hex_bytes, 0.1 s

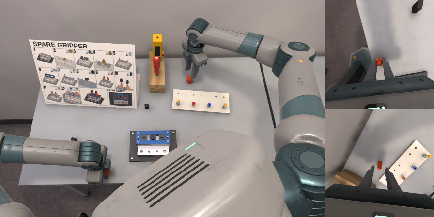R 136 965 665, 0 100 0, 44 0 -90, 40. L -220 1024 221, 0 100 0, 4 0 100, 20. Base. Camera 1053, 1 90 44, 100 -1 0

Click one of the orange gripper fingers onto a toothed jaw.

7FB7FF7FF800800800B0975B876782800800800EAC800800800
